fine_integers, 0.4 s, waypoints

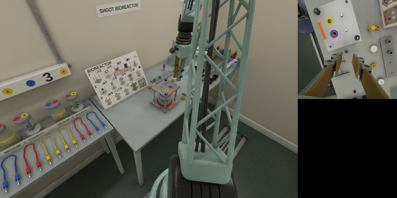R 506 -532 186, 0 1 -100, 92 -38 0, 36. Base. Camera 41 155 738, 54 -48 -69, -67 -74 0
50568,-53150,18648,-26053,-17413,-117,3634,0,0,0

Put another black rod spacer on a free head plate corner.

49710,-54130,5517,-25752,-18037,-15,3633,-6,15,2
